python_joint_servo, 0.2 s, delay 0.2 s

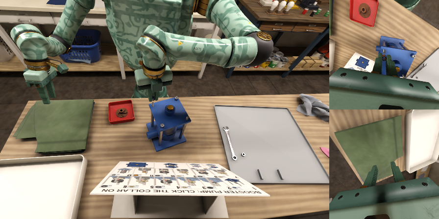R joints 22 35 -9 122 160 141 -134, 445 -316 172, 34 -2 -94, 91 25 33, 38. L joints 90 29 -86 110 124 -114 145, 408 88 230, -1 0 -100, -44 90 0, 12. Torso joints 389. Base. Camera 770 148 660, -59 -2 -81, -14 99 8
right.servo_j([0.385, 0.607, -0.150, 2.134, 2.787, 2.469, -2.341])
right.gripper.move(0.038)
left.servo_j([1.565, 0.507, -1.503, 1.925, 2.168, -1.985, 2.526])
left.gripper.move(0.012)
torso.move(0.389)
base.move(0.000, 0.000, 0.000)

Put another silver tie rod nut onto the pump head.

left.servo_j([1.554, 0.507, -1.504, 1.923, 2.155, -1.980, 2.521])
left.gripper.move(0.000)
